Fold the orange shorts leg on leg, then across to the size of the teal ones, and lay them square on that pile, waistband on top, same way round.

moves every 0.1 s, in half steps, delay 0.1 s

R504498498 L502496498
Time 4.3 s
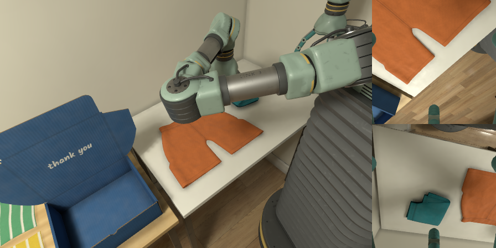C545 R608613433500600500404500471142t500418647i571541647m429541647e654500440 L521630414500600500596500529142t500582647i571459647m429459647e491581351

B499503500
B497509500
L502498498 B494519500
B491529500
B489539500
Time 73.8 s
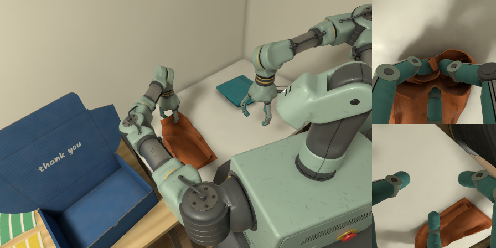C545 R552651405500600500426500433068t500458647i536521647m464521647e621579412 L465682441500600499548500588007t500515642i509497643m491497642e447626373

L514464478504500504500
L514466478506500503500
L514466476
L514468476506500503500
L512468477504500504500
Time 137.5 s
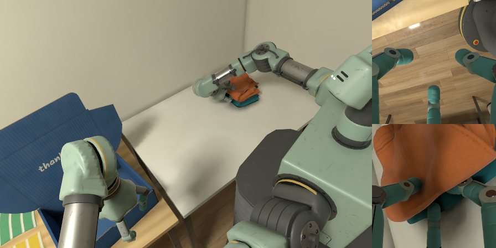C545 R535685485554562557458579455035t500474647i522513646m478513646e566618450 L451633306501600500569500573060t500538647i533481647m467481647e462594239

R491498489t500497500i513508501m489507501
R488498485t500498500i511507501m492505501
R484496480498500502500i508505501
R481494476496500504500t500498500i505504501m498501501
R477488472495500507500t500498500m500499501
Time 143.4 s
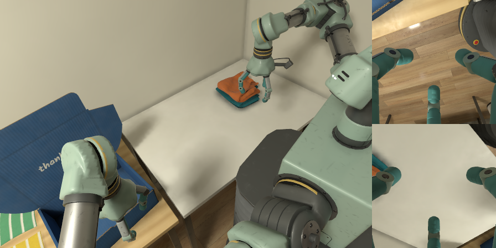C545 R554638424500600499431499427089t500447647i545526647m454526647e617585455 L451633306501600500569500573060t500538647i533481647m467481647e462594240

hold
hold
R502498498
hold
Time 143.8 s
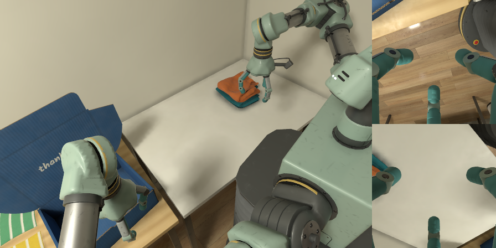C545 R554638424500600499431499427089t500447647i545526647m454526647e617585455 L451633306501600500569500573060t500538647i533481647m467481647e462594240

hold
R502498500
done
